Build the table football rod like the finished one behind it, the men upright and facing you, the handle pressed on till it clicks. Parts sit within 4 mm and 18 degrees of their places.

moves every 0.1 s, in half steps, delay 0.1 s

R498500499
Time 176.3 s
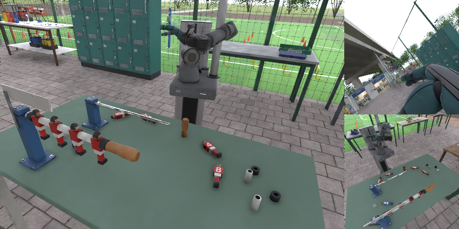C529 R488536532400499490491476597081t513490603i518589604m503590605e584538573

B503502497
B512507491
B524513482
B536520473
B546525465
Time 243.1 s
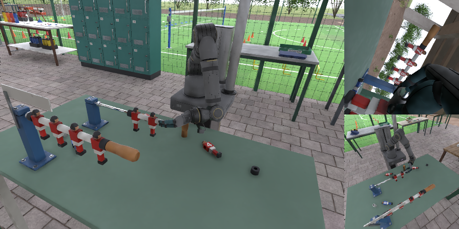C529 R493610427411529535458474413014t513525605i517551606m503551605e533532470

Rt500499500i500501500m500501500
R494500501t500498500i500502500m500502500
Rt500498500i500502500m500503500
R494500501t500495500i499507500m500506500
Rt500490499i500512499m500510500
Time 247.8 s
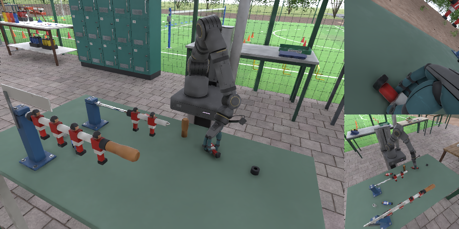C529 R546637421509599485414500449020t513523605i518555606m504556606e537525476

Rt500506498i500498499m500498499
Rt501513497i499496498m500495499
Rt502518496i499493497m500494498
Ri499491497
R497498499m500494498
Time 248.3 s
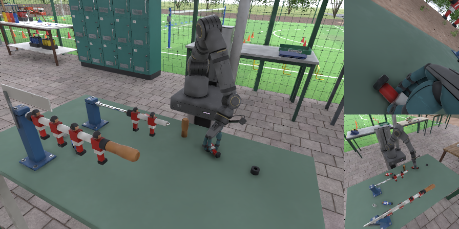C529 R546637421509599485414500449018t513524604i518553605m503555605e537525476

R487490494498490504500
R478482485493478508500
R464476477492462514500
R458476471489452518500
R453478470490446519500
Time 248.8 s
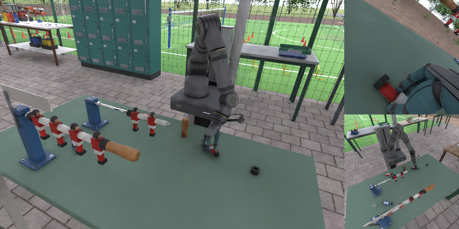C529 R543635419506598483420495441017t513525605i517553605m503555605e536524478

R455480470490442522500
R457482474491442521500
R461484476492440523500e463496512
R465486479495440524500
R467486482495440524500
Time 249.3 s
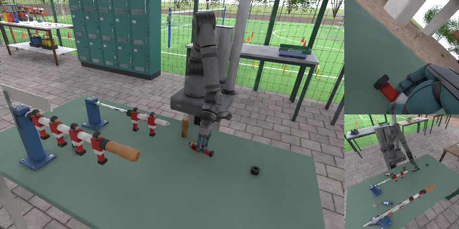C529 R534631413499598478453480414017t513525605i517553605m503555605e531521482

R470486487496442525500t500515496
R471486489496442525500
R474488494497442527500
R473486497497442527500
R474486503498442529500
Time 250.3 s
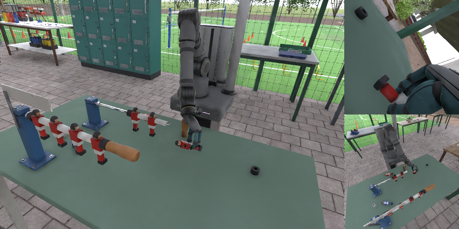C529 R521624412482593467543477413017t512525605i517553605m503555605e517520490

R472474535498446533500
R472474539498446533500
R472474544501448534500
R471476546500450532500
R474478543501456530500
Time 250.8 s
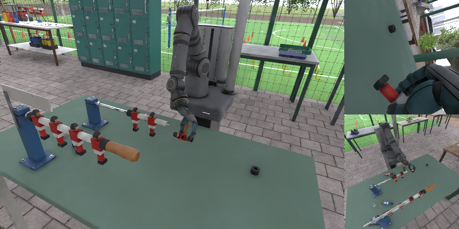C529 R515619419475587457578492437017t512525605i517553605m503555605e517516499

R475482537501462525500
R479488531499472519500
R482492524499478514500
hold
R494498506
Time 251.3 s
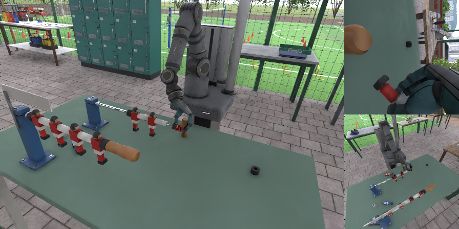C529 R510615426472582450591507460017t512525605i517553605m503555605e521514504

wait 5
R499500498
hold
hold
Rm501493497
hold
hold
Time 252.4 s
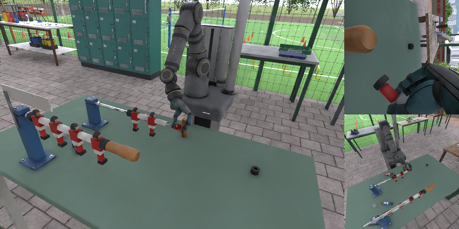C529 R510615427472582449592508462017t512524605i517553605m503555605e521514504

R497500502500498500500
R493500504
R488500507500496500500
R486500508500496500500
R486500508500496500500
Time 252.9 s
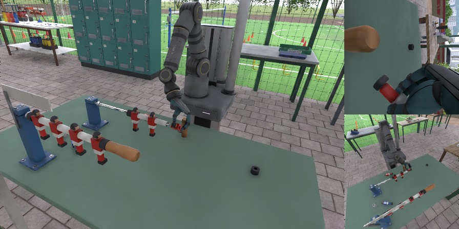C529 R509615428473582449593508464017t512524605i517553605m504555605e521514504

R486500508
R487500505
R485500506
R487500505
R485500506
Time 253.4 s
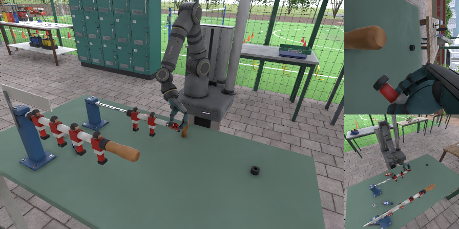C529 R506615429473582449593508465017t512524605i517553605m504555605e520514504

R487500505
R485500506
R485498506
R485498506
R485500506
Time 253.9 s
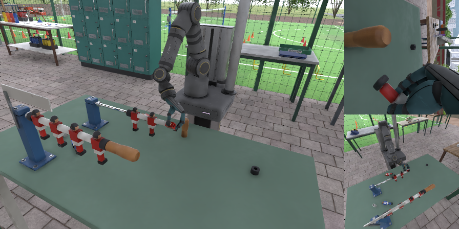C529 R503615431473582449593508465017t512524605i517553605m504555605e519514504

R488500507
R488500507
R487498505
R485500506
R485500506
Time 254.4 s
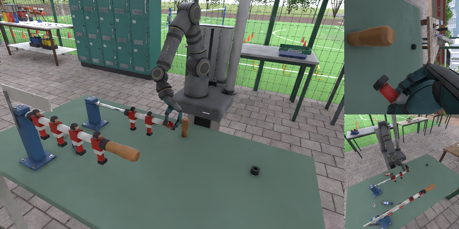C529 R501615432473582449593508465017t512524605i517553605m504555605e518514505

R485500506
R485500506
R487500505
R490500506
hold
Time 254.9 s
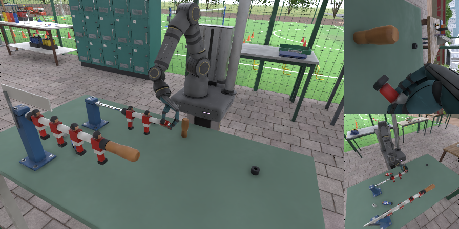C529 R498615433473581449593508465017t512524605i517553605m504555605e517514505

hold
hold
R498500501t501510497i500494498m500495498
Rt500503500i500498500m500498500
R496500500t500499500i500501500m500501500
Rt500499500i500502500m500501500
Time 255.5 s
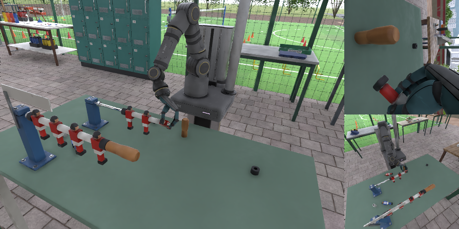C529 R497615434473581449593508465019t512523605i517553606m504556605e517514505

R494500501t500499500i500502500m500502500
Rt500498500i500503500m500502500
R497498502t501494500i500507500m500506500
R496494505t501490499i500512499m500511499
R496472516501502497500i500509500m500509500
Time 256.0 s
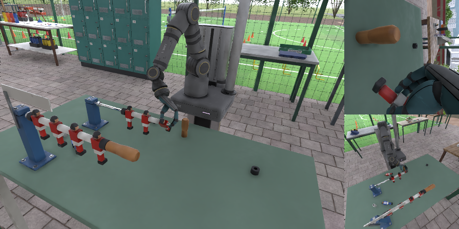C529 R497615434473582449593508465028t512519605i518559606m503561606e517515505

R490446531500508496500m500504500
R463418540500518488500m500499500
R430404543502530483500
R393408534502542476500m500499500
R370420522501548474500
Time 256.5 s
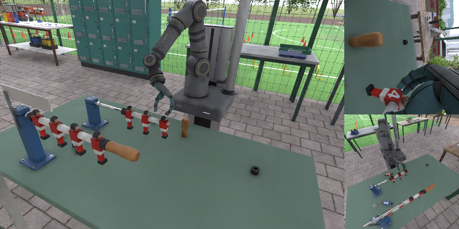C529 R489601441473584452589502454042t512512604i518567606m503566605e525512511

R354436510504552475500
R347450503505554476500
R344466498507554480500
R341482492506556483500
R341500488507556489500
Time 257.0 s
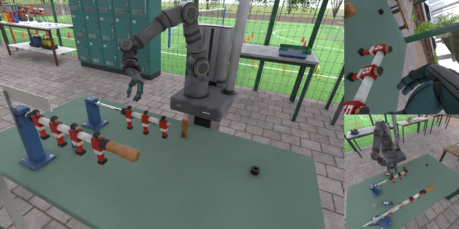C529 R458589444473590465564490424042t512512604i518566606m503566605e516514510

R340516483509558492500
R345532483511560498500
R346544485512562500500e429556465
R350550492511562503500
R350552496507564505500
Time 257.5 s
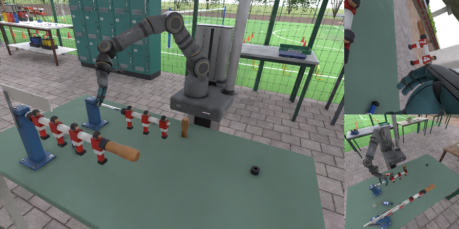C529 R424594442467593486525494403042t512512604i518566606m503566605e500523503

R356550502506564506500
R365548506503566505500
R376548509502566503500
R388548509501566502500
R404546509500564500500
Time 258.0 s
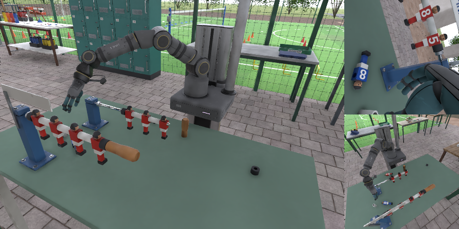C529 R395605445464593507478498403042t512512604i518566606m503566605e487540494

R422544505500562500500
R444540502502556499500
R464538498502548499500
R480530498499538498500
R491524496499528498500
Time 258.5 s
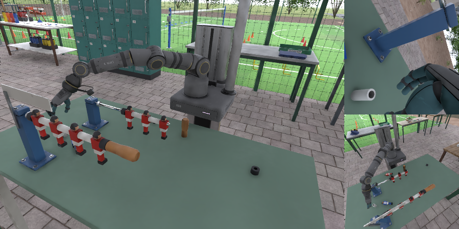C529 R381614447472594521440500420042t512512604i518566606m503566605e481560486

hold
hold
hold
hold
R502518499
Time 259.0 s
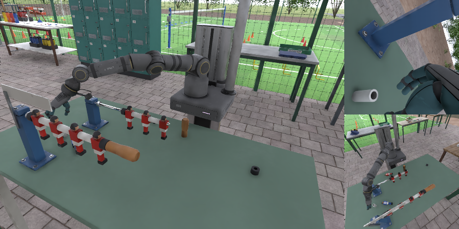C529 R380616447475594523433500426042t512512604i518566606m503566605e480565485

R502536496500502500500
R506554494
R507560492
R507560492
R508556493
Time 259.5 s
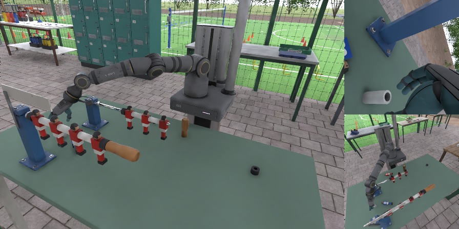C529 R381625446475594524432500427042t512512604i518566606m503566605e481567484

R506544494
R505532497
R502518499
hold
R500502500
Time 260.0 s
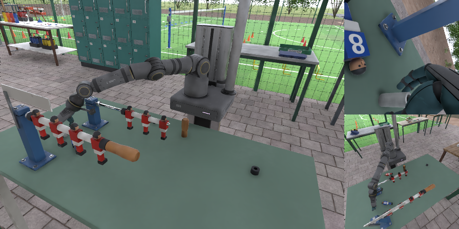C529 R382633445475594523432500427042t512512604i518566606m503566605e481572483

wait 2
Rt500505500i500495500m500495500
hold
Rt500505500i500494500m500495500
Rt500504500i500494500m500495500
Rt500504500i500494500m500495500
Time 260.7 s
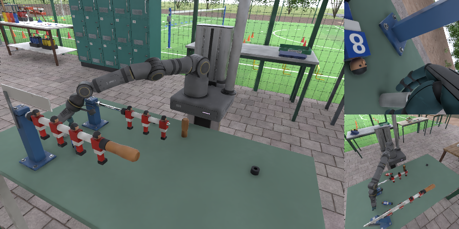C529 R382633445475594523432500427033t512516604i518562606m503562605e481572483

Ri500494500m500495500
Rt500504500i500494500m500495500
Rt500504500i500494500m500495500
Rt500504500i500494500m500495500
Rt500504500i500493500m500495500
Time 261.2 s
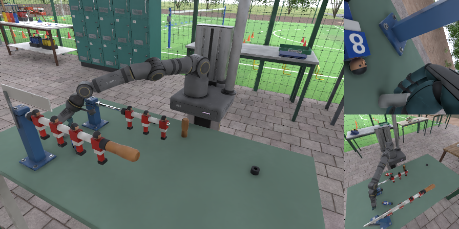C529 R382633445475594523432500427020t513521604i518553606m504554605e481572483

Rt500499500i500499499m500495500
Rm500495500
Rm500494500
Rt500504499i500498499m500499499
Rt501509498i500494499m500499498
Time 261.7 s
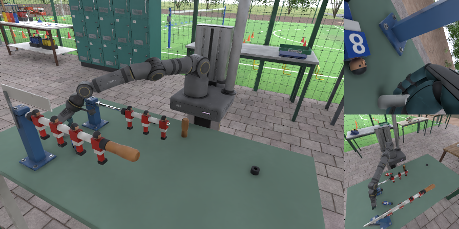C529 R382633445475594523432500427017t512520605i518551605m503548606e481572483

Rt501513497i500492498m500498498
R504484500499500503500t501513497
R512458500499498505500t501513497i499492497m500496498e518436487
R531426501500494512500e539384484
R555402499499488519500i499491497
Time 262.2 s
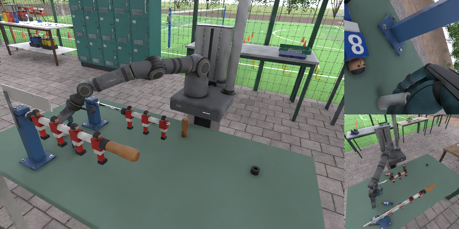C529 R382631445474594523432499427014t512522604i518550605m503548605e482568482

R581390497502484527500m501497499
R600390493503482533500t502514497i500490497
R614396490507480535500t502515496i499489496
R623402485509480536500t502517495i499488495m500495498
R628410477512480537500t502516495
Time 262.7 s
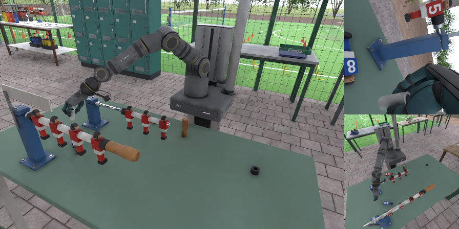C529 R398609444453586520442487420013t512523604i518550606m504548605e497535485

R630420469513482539500e611426524
R632430461516484539500m500496498e611446512
R634440453518486540500
R635452450523490540500
R636462444527492540500
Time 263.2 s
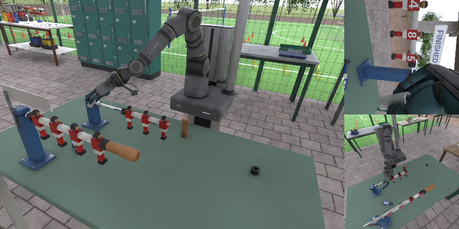C529 R425590436428566519459481411013t512523604i518550605m503547605e520518491

R638474443529494539500
R641484440531496538500
R642494441533498537500
R644506445535500537500
R645518451537500536500
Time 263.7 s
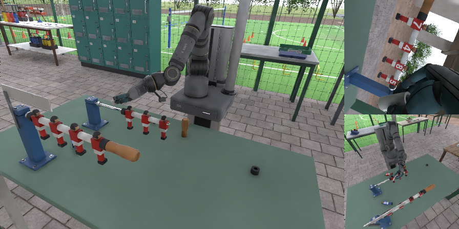C529 R455584423411538526468490406013t512523604i518550605m503547605e532517490

R647530459537502536500t502514496i499489496m500497499
R644544470537504536500t501512497i499490496m500498499
R641558481539506535500t501511497
R634568492538506534500i499491497
R627576503536508530500
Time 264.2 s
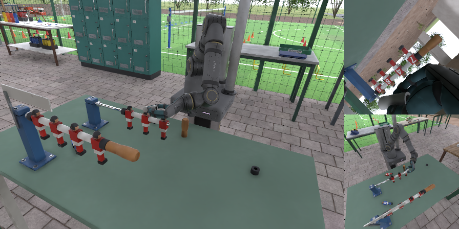C529 R486590415406505534467508406013t512523604i517550605m503547605e544525477

R611580512532508528500
R589578518529508522500
R559570522523506517500
R527556523516504512500
R507538519508502507500
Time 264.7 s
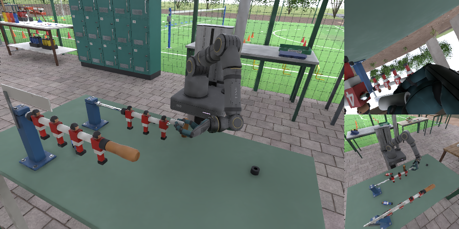C529 R509605417409478537459523412014t512523604i517550605m503547605e556542466

R497520511
hold
hold
hold
hold
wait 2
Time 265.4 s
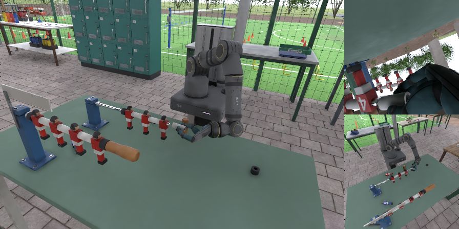C529 R510610419410474536457525413014t512523604i517550605m503547605e558546464

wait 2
R497500502i500490496m501498499
R492500502500500496500
R488500503499498494500
R486498504499498494500
R484498505
R484498505498500497500
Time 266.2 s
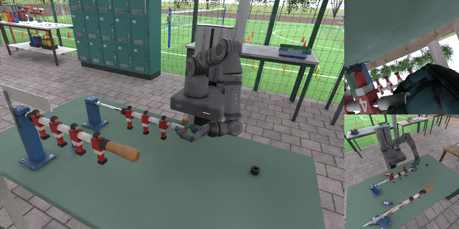C529 R509610419410477536459526413014t512522604i518550605m504548605e557544465

R485500506
R485500506
R486500508
R485500506
R485500506
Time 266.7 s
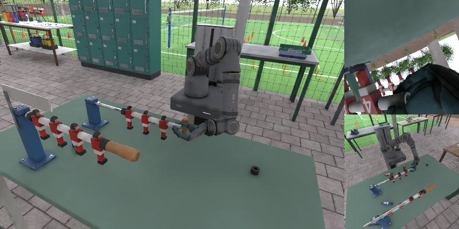C529 R506610421409478536459526412014t512522604i518550605m504548605e556543465

hold
hold
R497498502
Rm500499500
hold
hold
